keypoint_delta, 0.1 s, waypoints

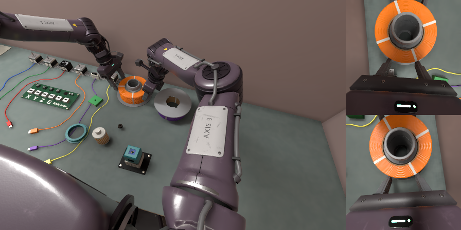R -71 600 527, -29 95 12, 37 -1 93, 65. L -217 602 584, 32 94 -12, -36 1 -93, 65. Base. Camera 643, 7 83 56, 100 -8 0

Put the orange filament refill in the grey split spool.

R504498499495496505492498496 L499498501502498502499499494 B500500500
